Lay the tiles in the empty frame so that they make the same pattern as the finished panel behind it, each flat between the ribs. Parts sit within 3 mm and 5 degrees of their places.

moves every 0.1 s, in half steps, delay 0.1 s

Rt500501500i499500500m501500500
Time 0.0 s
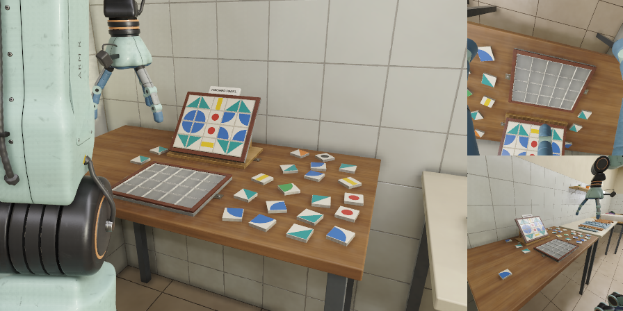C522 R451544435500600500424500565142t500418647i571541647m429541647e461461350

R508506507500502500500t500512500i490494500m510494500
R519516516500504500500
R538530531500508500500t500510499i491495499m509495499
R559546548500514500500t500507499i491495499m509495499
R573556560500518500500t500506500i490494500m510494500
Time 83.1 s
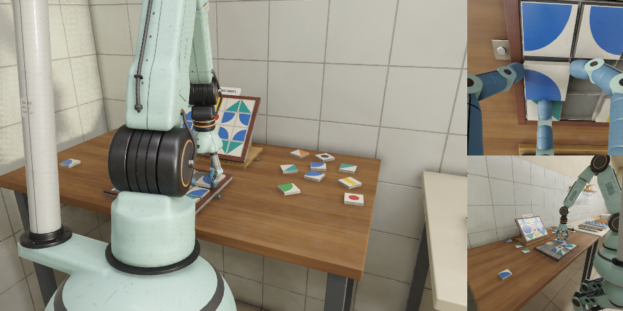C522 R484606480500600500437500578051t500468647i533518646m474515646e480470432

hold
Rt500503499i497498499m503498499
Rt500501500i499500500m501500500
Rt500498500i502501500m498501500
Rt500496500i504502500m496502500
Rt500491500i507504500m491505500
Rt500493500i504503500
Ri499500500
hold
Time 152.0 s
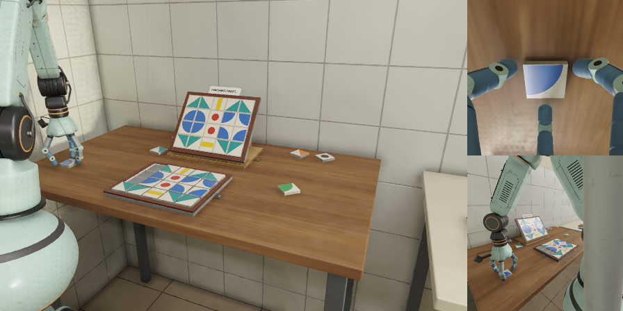C522 R363610529501600500581499559066t500459647i535521646m465520646e377475481

hold
hold
hold
Rt500512500i490494500m510494500
hold
Rt500512500i490494500m510494500
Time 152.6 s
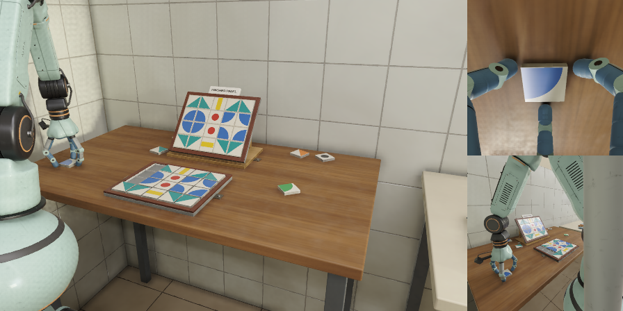C522 R363611529501600500581499559063t500459647i534520646m467519646e377476483

Rt500501499i499499499m501500499
Rt500504498i495497498m504498498
hold
Rt500507499i494497499m506497499
Rm505497499
hold
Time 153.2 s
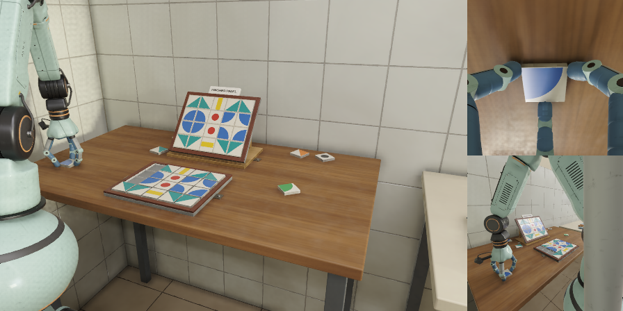C522 R363611529501600500581500559052t500464646i530517646m472516646e377476483

hold
R503490500
R509472498500496497500
R535456486499478498500t500505499i494495499
R567452472500458500500i494495498
R592466463500444500500
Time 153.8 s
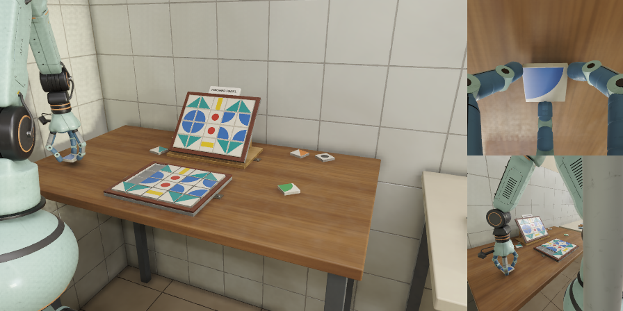C522 R368605527501600500573499568052t500465647i530518647m472516646e379473478

R606486458500434500500
R610498457497432500500
R610500457497432500500
R612500456499430498500
R614500455499430498500
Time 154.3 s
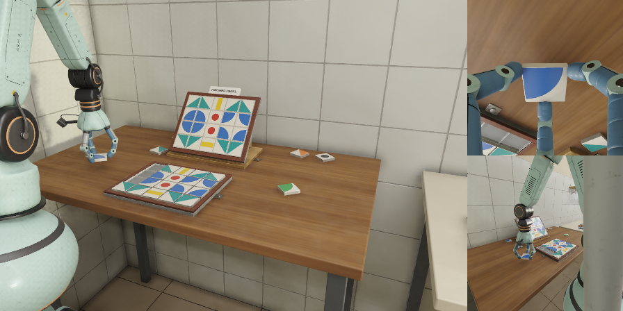C522 R397601516500600500520500598052t500465647i529517646m472516646e388468466

R615500456499430498500
R615502456499430498500
R609502458499432498500
R598500461499440498500
R573502470500456497500
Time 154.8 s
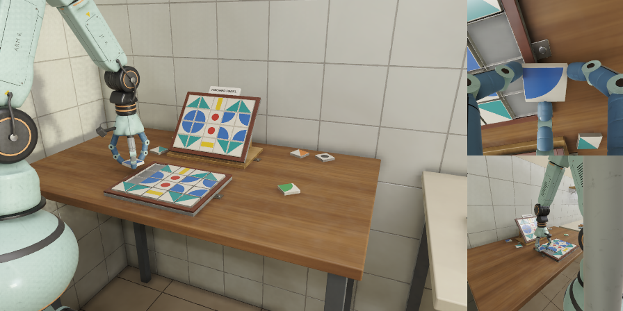C522 R427602504499600500457500590052t500465647i529517646m472516646e396468463

R542504483500474497500
R522502493499486498500
R510500497
hold
hold
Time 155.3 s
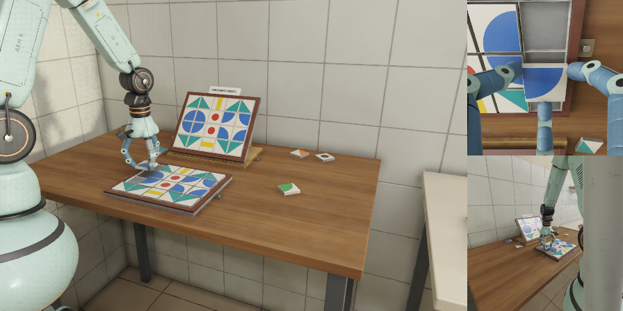C522 R436602500500600500442500581052t500465647i529517646m472516646e400469463

hold
R500512500
R499524498
R497522500
R498512501
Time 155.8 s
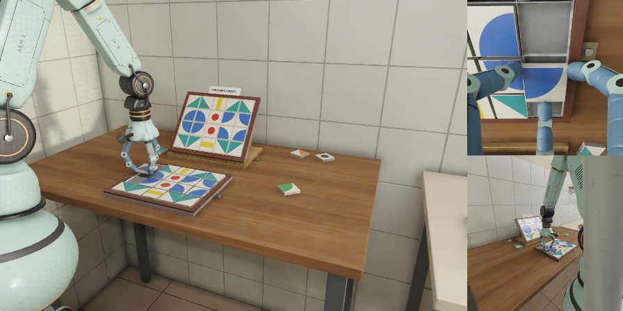C522 R436605500500600500442500581052t500465647i529517646m472516646e401470465

R500506500
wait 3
Rt500503499i497498499m503499499
Rt500499500i499500500m501500500
Rt500498500i502501500m498501500
Rt500496500i504502500m496502500
Rt500494500i506503500m493504500
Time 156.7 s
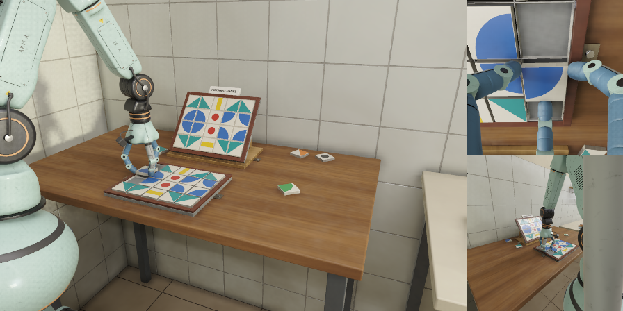C522 R436606500500600500442500581054t500463647i530518646m471517646e402471466

Rt500496500i504502500
hold
hold
hold
hold
R499486506
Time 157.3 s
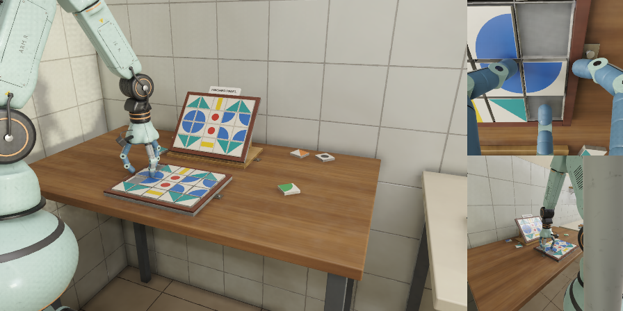C522 R436606500500600500442500581066t500459647i535521646m465520646e402471466

R496472518
R486476555500506500500
R479486596500512500500
R477494620500512500500
R481498624501514502500
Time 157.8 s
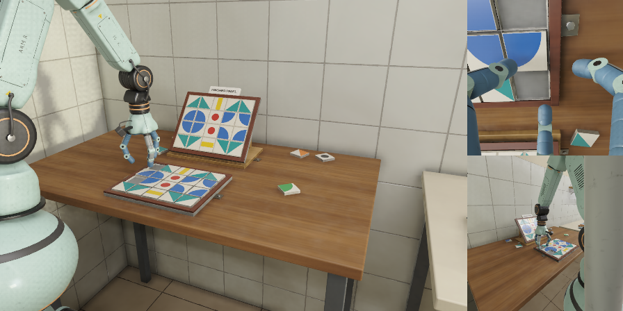C522 R433602512500600500445500584066t500459647i535521646m465520646e400471468

R488500624501514502500
R500502623503514500500
R507506622503514500500
R510510610500512500500
R509518578502508499500
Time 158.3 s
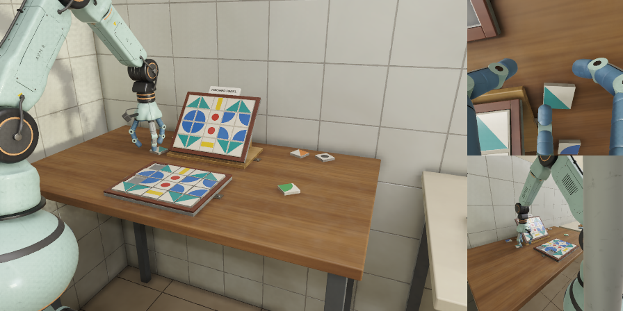C522 R431602545500600499457500590066t500459647i535521646m465520646e403482486

R506524541503504500500
R504516515
hold
hold
hold
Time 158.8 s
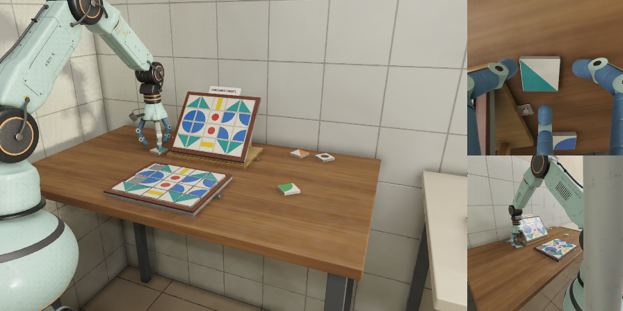C522 R432606557500600500460500592066t500459647i535521646m465520646e405490494

R506508498502500499500
R510518497504500499500
R508526497
R503528498
R500522500
